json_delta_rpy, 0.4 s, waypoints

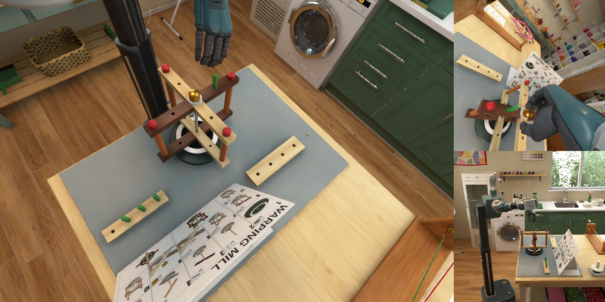R 390 -216 338, -15 -14 -98, 70 -71 0, 28, tips 15 26 124, 21 68 125, 4 69 126, -13 69 122, -28 71 110. Base. Camera 586 -602 726, -11 41 -91, 89 44 9

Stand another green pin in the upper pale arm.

{"arm": {"position": {"x": 0.0, "y": 0.0, "z": -0.3}, "rotation": {"roll": 0.0, "pitch": -0.1, "yaw": 0.0}, "grip": 0.30, "thumb": {"thumb_x": 0.1, "thumb_y": 0.1, "thumb_z": 0.2}, "index": {"index_x": 0.8, "index_y": 0.4, "index_z": 0.7}, "middle": {"middle_x": -0.2, "middle_y": 0.4, "middle_z": -0.2}, "ring": {"ring_x": 0.0, "ring_y": 0.2, "ring_z": 0.0}, "little": {"little_x": 0.1, "little_y": -0.2, "little_z": 0.0}}, "base": {"forward": -2.1, "left": -5.5, "turn_left": -5.8}}
